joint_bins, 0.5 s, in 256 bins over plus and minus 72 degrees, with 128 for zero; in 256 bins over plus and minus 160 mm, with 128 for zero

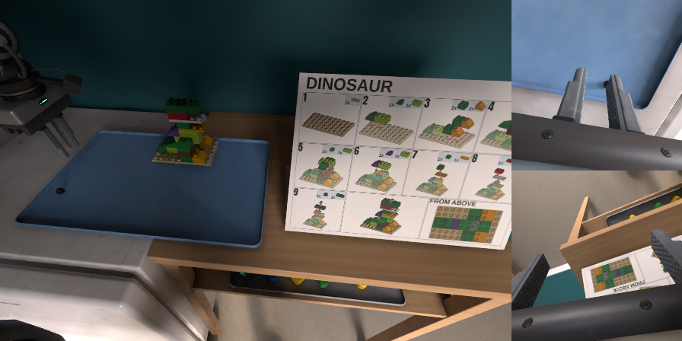R joints 12 124 5 134 -53 79 -142, 267 -302 233, 0 0 -100, 0 100 0, 110. L joints 110 86 -109 94 -89 91 -73, 377 499 118, 0 0 -100, -99 -15 0, 23. Torso joints 409. Base. Head 15 46. Camera 118 21 433, 67 18 -72, 26 -97 0

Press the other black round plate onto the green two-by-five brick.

128 128 128 128 128 128 128 255 120 141 125 124 124 117 112 53 128 128 128 128 128 128
